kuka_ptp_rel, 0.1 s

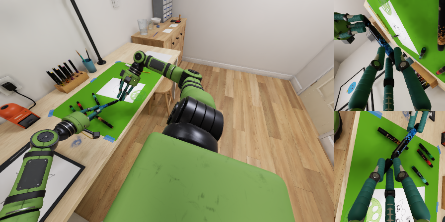R joints 17 69 -6 80 115 -83 31, 470 -396 120, 30 69 -66, 49 48 73, 18. L joints 57 -9 -62 54 96 -40 26, 528 -282 117, 8 -93 -35, 10 36 -93, 19. Torso joints 638. Camera 77 -71 551, 22 -58 -78, -93 -36 0

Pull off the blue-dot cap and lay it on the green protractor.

R: PTP_REL {A1 -1.28, A2 0.75, A3 0.85, A4 -1.86, A5 0.42, A6 -0.41, A7 -1.93}
R: GRIP(0.4)
L: PTP_REL {A1 0.37, A2 0.13, A3 -0.76, A4 -0.09, A5 0.88, A6 0.42, A7 -0.13}
L: GRIP(0.0)
